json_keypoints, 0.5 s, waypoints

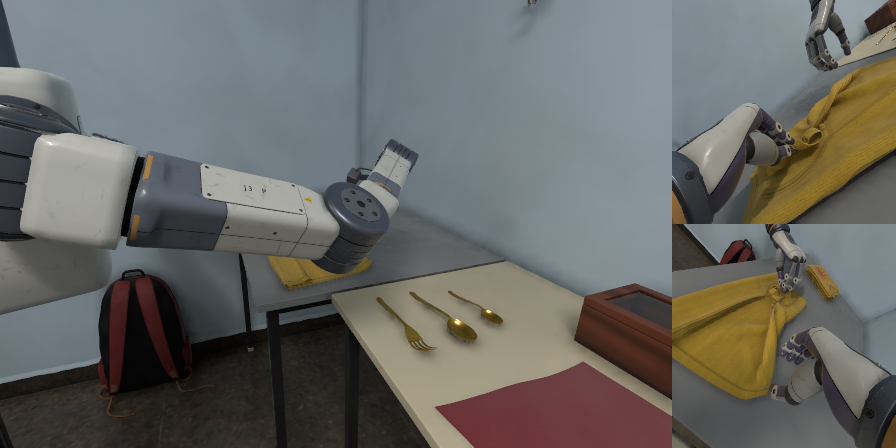R 654 -11 853, 0 0 -100, 5 100 0, 47, tips 15 16 124, 21 77 126, 4 78 126, -13 78 122, -28 80 109. L 599 250 819, 49 -30 -82, -70 43 -57, 0, tips 14 -39 125, 23 -51 126, 4 -51 126, -13 -47 122, -27 -49 109. Camera 117 -618 1142, 58 76 -31, 79 -61 0
{"right": {"points": [653.2, -10.5, 973.4, 652.0, -43.8, 853.4, 655.3, 22.6, 853.4], "thumb": [14.9, 16.0, 124.5], "index": [21.5, 77.3, 125.8], "middle": [3.7, 77.7, 125.5], "ring": [-12.6, 78.5, 121.7], "little": [-27.6, 80.2, 109.0]}, "left": {"points": [540.1, 285.9, 917.5, 591.6, 254.1, 813.4, 605.6, 245.6, 824.8], "thumb": [14.5, -39.2, 125.3], "index": [22.8, -50.7, 125.8], "middle": [4.3, -50.8, 125.6], "ring": [-12.8, -46.6, 121.9], "little": [-27.2, -48.7, 109.5]}}

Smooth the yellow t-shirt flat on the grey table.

{"right": {"points": [653.2, -11.9, 952.0, 652.7, -35.0, 832.0, 654.4, 11.0, 831.9], "thumb": [15.5, 26.2, 123.0], "index": [20.4, 68.5, 124.8], "middle": [3.8, 71.6, 124.5], "ring": [-12.6, 72.4, 121.8], "little": [-27.6, 74.3, 109.0]}, "left": {"points": [540.2, 285.9, 917.5, 591.6, 254.1, 813.4, 605.6, 245.5, 824.8], "thumb": [18.6, -72.6, 109.6], "index": [18.5, -31.3, 116.9], "middle": [4.8, -42.0, 120.8], "ring": [-12.8, -46.5, 121.8], "little": [-27.1, -48.6, 109.5]}}
